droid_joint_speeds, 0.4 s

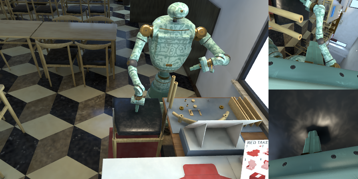R joints 33 23 -31 67 51 -86 -126, 533 -293 799, 23 -5 -97, -19 -98 0, 0. L joints 45 47 -32 113 135 -85 -111, 414 117 1170, -3 -88 -47, -2 -47 88, 0. Torso joints 418. Base. Camera 1650 -360 1976, -76 2 -65, -1 100 5

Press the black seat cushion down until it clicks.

[0.01, -0.02, -0.03, -0.11, -0.04, 0.11, -0.06, 1.00, 0.00, 0.00, 0.00, 0.00, 0.00, 0.00, 0.00, 1.00, 0.000, 0.000, 0.000, 0.000]
